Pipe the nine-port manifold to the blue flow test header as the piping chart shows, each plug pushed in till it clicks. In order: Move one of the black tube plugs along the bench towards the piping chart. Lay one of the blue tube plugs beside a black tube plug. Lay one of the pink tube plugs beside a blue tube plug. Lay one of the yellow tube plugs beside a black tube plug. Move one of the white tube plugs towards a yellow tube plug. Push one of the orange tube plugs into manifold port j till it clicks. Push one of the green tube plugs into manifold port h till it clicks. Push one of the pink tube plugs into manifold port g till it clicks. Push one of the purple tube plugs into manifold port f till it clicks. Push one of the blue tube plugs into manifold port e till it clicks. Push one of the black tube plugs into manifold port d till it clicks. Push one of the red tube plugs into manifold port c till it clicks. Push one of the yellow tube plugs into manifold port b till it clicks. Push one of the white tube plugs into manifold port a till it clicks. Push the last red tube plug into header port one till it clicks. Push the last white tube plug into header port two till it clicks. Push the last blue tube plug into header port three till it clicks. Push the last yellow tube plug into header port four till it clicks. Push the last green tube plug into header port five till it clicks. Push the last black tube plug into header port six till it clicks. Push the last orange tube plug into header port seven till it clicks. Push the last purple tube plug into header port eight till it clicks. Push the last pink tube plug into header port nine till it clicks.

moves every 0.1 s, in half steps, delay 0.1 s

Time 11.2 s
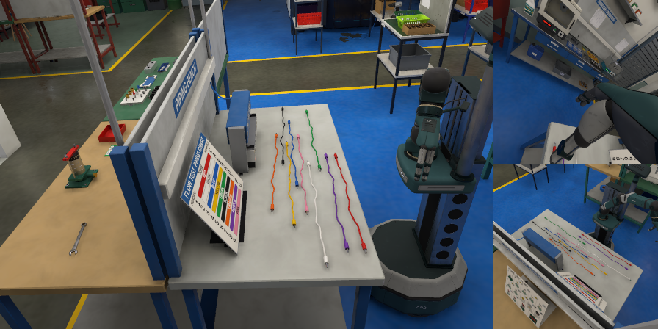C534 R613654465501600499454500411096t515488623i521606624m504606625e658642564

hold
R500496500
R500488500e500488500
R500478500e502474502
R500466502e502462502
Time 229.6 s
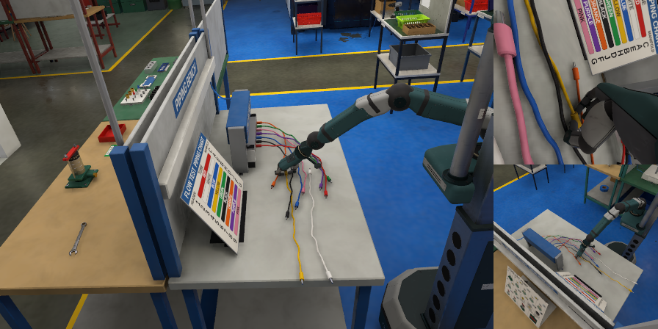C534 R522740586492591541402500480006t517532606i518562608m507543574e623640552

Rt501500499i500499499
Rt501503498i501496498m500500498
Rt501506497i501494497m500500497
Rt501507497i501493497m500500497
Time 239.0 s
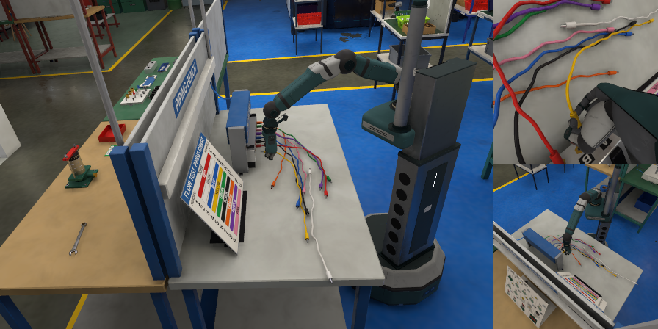C534 R501727615468577555517562423002t519534606i518558607m507545563e588629621

R477500517502496498500
R486500505
R494500502
hold
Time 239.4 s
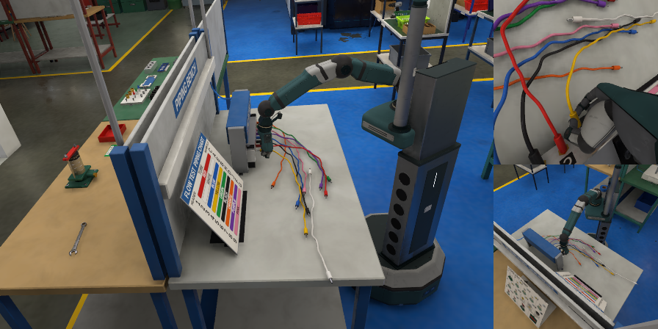C534 R498727617467577555518562424002t519534606i518558607m507545563e587633622

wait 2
R500498500
R498496500
R496496502
R492500501
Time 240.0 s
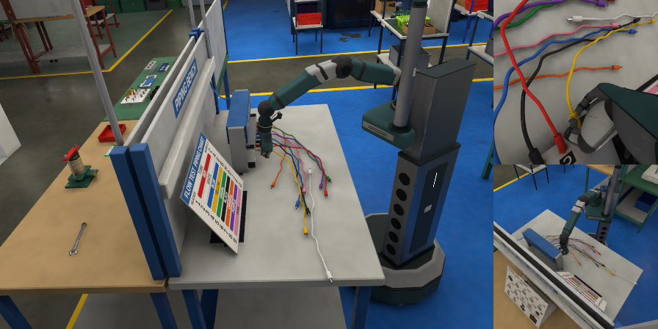C534 R497726617467577555518562424002t519534606i518558607m507545563e586634622

R490500501500500502500
R490500501500498504500
R490500501500498506500
R488500501t499509495
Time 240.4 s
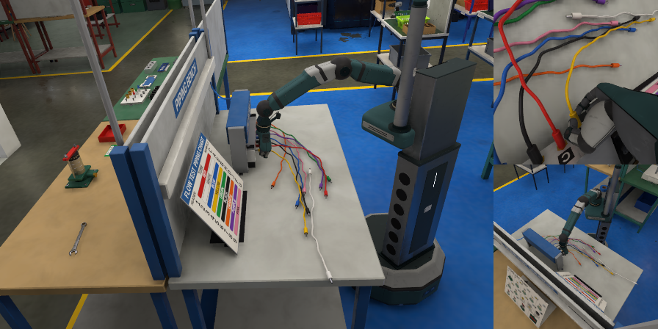C534 R495727618466577554518562424002t519534606i518558607m507545563e586635622

Rt499511494i502490495
Rt499513493i502488494
Rt500515491i503486492
Rt500517490i503485491
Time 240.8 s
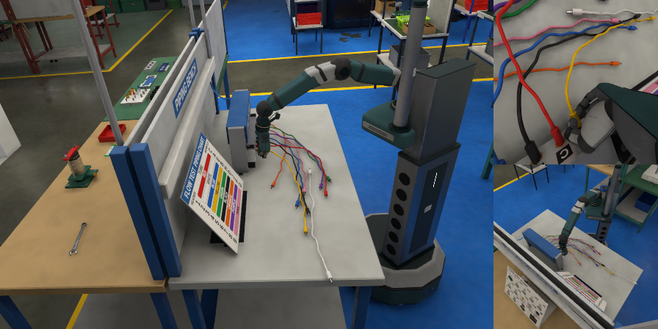C534 R494727618465576554517562424002t519535606i518558607m507545563e586635622

Rt501519488i504482489
R494500500i504482488
R490500501
R486498501
R484498503
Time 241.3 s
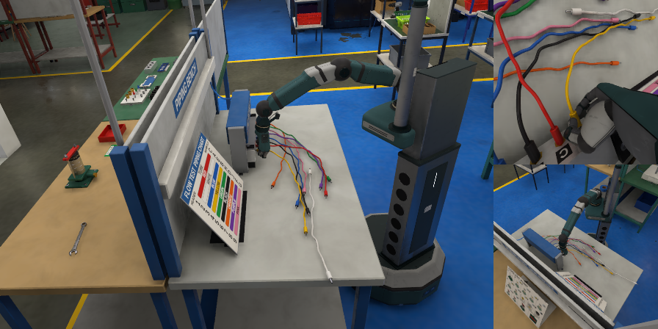C534 R494727618465576554517562424002t520535606i519558607m507545563e585637622

R482498503500500500500
R480498503
R478498503
R480498503
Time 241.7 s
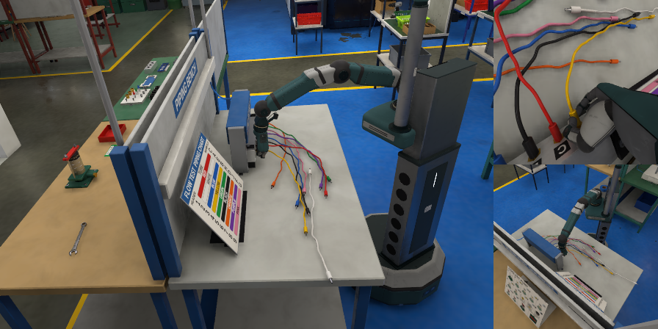C534 R492727618465576554518562424001t522535606i519558607m507545563e584640622

hold
hold
Rt499517490i504483489
R488498501t498509496i501491496
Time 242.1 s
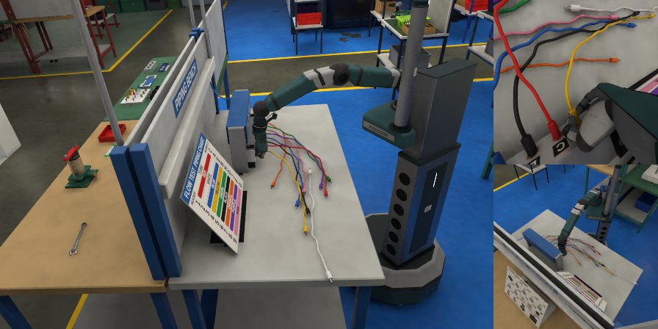C534 R491727618465576554518562424001t523536605i518558607m507545563e584641622

R492496499t499500500i500499500
R501484492t499497501i500502500
R511468481500498500500t499495501i500504500
R530442476500496500500t497492499i499509499m500499503
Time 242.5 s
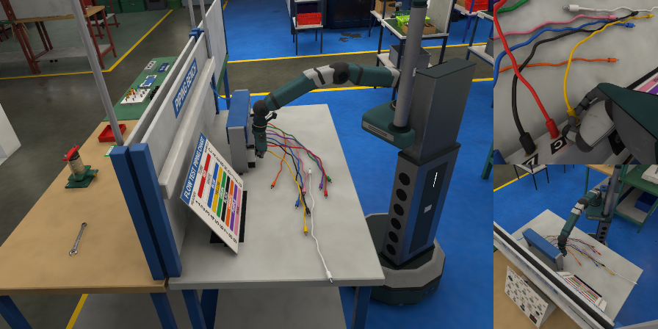C534 R491723616464576554518562424004t523534606i518560608m507545563e585638621

R544428475t496492500i499509500m500498507
R539440479496508506500t496494501i499505500m500498507
R529464484493522512500t497497501m500499507
R521486487489530513500m499500505
